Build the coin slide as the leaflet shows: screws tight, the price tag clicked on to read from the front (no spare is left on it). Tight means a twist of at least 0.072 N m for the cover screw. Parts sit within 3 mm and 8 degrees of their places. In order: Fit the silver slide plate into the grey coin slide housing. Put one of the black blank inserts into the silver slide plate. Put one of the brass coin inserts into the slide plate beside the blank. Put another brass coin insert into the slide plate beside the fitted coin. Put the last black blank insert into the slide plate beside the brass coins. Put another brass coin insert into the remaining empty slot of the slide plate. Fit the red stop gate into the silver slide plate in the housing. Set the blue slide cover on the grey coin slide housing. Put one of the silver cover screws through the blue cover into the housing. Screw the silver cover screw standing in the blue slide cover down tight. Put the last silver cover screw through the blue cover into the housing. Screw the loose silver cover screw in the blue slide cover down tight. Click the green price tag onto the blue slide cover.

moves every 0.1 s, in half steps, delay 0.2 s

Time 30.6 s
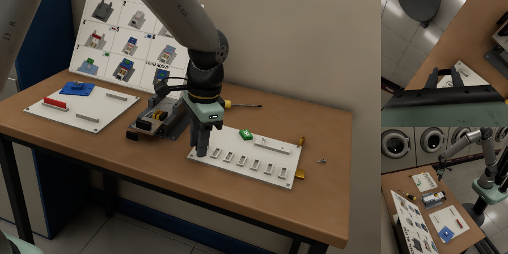C531 R509611415500600500471500596031e457498365

R445470583500528500500e480504524
R446470581500528500500
R443472582500528500500
R445482583502532501500
R447498579502536501500
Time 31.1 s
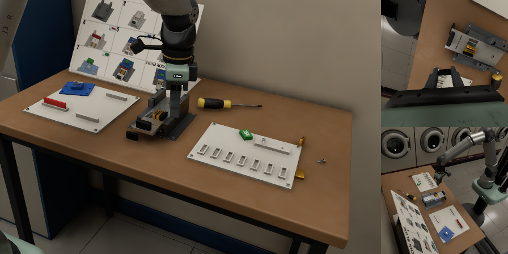C531 R496602436500600499496501600031e451498371

R459524563500534500500
R471550544500532500500
R485566524500528500500
R494566508501522498500
R499542502503514499500
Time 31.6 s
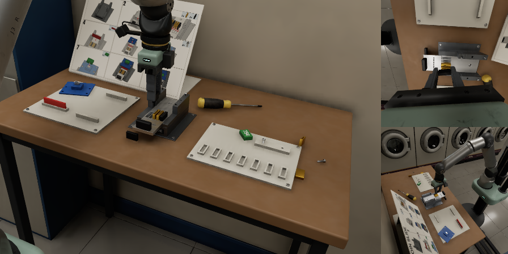C531 R483606454500600499528501596031e448504384

hold
R500500500500500500500
hold
hold
R501502498
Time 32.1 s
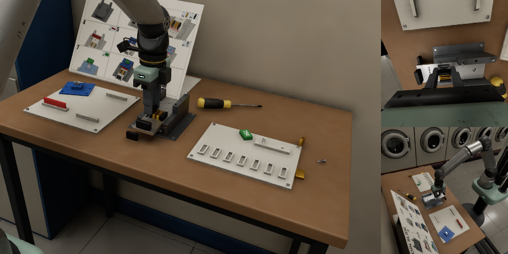C531 R483615456500600500539500592031e448507388

R501506498
R502510501
R500510500
R497508501
R497508501
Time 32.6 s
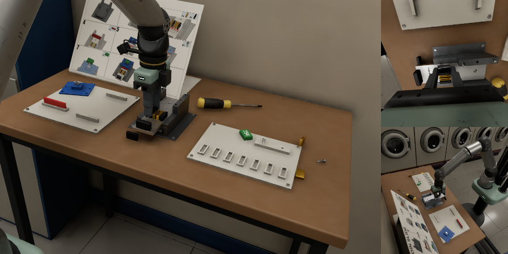C531 R483616456500600500539500592031e448508388

R500510500
R501506498
hold
hold
R500502500500500500510
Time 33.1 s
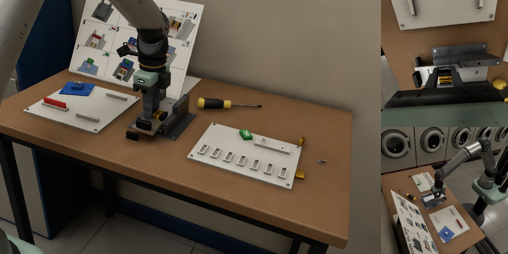C531 R482618456500600500538500592031e448508389

hold
hold
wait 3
R500452500
R507412499500496500500
R540424494504482495500
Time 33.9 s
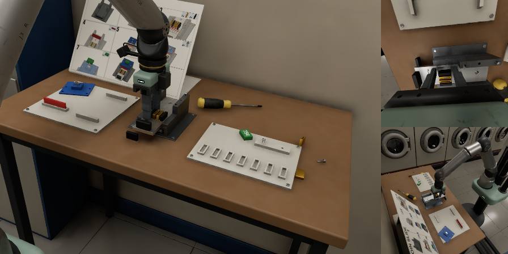C531 R482618456500600500538500592041e448508389

R577464491508466493480
R596492486509460491500
R601506484509460489500
R603514485509460489500
R603514485508462488500
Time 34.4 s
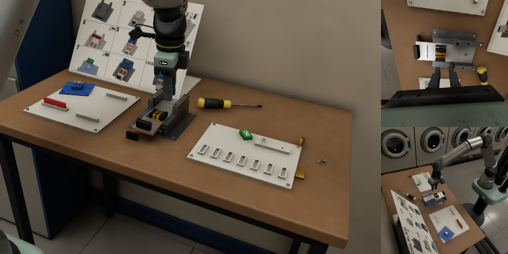C531 R500604453506600506513493599021e454505381

R603514485506464487500
R601514484506464487500e559522485
R603514485506464487500e563524482
R603514485504466486500e560528483
R601514486505466485500e558532484
